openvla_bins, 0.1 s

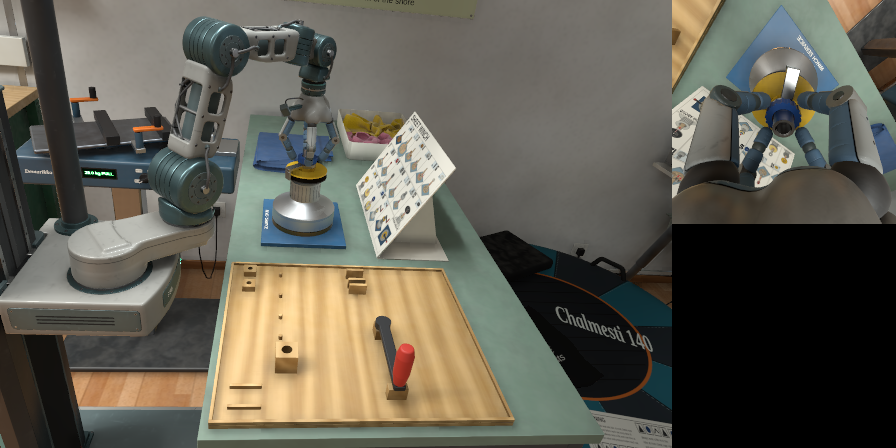R -73 -180 1292, -11 86 50, -11 -51 85, 55, tips 0 -37 157, 37 0 158, 0 37 157, -37 0 158. Base. Camera 1550, 10 -86 -50

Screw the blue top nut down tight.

128 128 128 132 92 107 87 128 128 128 128 128 128 128 128 128 128 128 128 128 128 128
